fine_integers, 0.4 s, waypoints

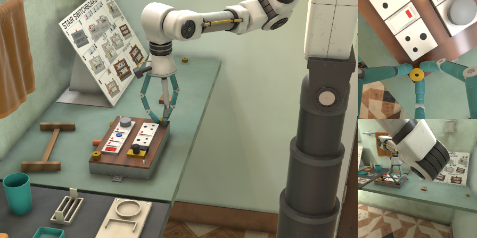R 413 -187 52, 0 0 -100, 46 -89 0, 16, tips 0 -15 198, 13 3 199, -10 11 199. Base. Camera 88 1057 779, 19 -85 -49, -98 -21 -1
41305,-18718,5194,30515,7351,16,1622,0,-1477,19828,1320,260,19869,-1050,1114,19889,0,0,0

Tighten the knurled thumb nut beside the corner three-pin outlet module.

41127,-18765,5180,30999,4656,-4,122,0,25,19327,-1393,367,18966,375,-1439,18897,1,-7,-3
